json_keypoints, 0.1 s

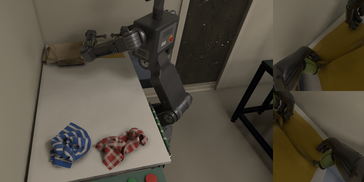R 444 -133 819, 0 0 -100, 89 -46 0, 37, tips 15 19 125, 21 70 125, 4 72 126, -12 71 122, -28 73 109. L 568 20 815, 1 0 -100, -70 71 -1, 9, tips 15 -38 124, 21 -61 125, 4 -62 125, -12 -58 122, -28 -59 109. Base. Camera -606 1095 1759, 42 -62 -66, -80 -60 6
{"right": {"points": [444.2, -133.6, 939.3, 418.6, -119.9, 819.4, 469.4, -146.1, 819.2], "thumb": [14.6, 19.0, 125.2], "index": [21.0, 70.2, 125.2], "middle": [3.9, 72.1, 126.0], "ring": [-12.5, 71.1, 121.9], "little": [-28.0, 73.5, 109.2]}, "left": {"points": [566.4, 20.6, 934.7, 557.4, 30.4, 814.6, 577.9, 9.7, 814.9], "thumb": [15.3, -37.6, 123.8], "index": [20.5, -61.2, 124.9], "middle": [4.1, -62.2, 124.9], "ring": [-12.4, -57.6, 121.8], "little": [-27.7, -59.0, 109.4]}, "base": [0.0, 0.0, 0.000]}

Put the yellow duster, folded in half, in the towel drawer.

{"right": {"points": [442.9, -133.2, 948.2, 417.3, -119.4, 828.3, 468.4, -145.8, 828.1], "thumb": [14.6, 21.0, 124.2], "index": [21.0, 72.5, 125.2], "middle": [3.9, 72.1, 125.0], "ring": [-12.5, 72.6, 121.9], "little": [-28.0, 74.1, 109.2]}, "left": {"points": [566.3, 20.7, 932.8, 556.7, 31.2, 812.6, 578.4, 9.3, 812.9], "thumb": [15.1, -36.3, 124.3], "index": [20.5, -61.3, 124.2], "middle": [4.1, -61.7, 125.1], "ring": [-12.4, -58.3, 121.8], "little": [-27.7, -58.9, 109.5]}}
